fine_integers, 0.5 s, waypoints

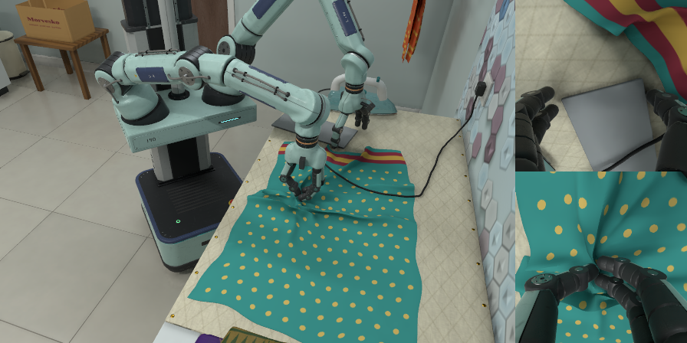R 705 145 742, 1 0 -100, 71 70 1, 0, tips 0 -15 174, 15 3 173, -15 0 177. L 497 469 737, -3 7 -100, 31 -95 -8, 137, tips 0 80 177, 15 -80 178, -15 -80 178. Camera 1409 -350 1492, -70 35 -62, 45 89 -1
70513,14497,74231,12067,28943,103,0,0,-1508,17363,1517,318,17296,-1517,44,17662,49732,46947,73684,-30291,-4824,209,13721,0,8003,17691,1517,-7970,17762,-1517,-7965,17795

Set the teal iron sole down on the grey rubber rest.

70642,14267,74200,12046,28955,96,0,0,690,16262,1517,-813,16716,-1517,-2056,16462,49714,46963,73675,-30284,-4814,212,13673,0,8079,17685,1517,-7770,17762,-1517,-7909,17800
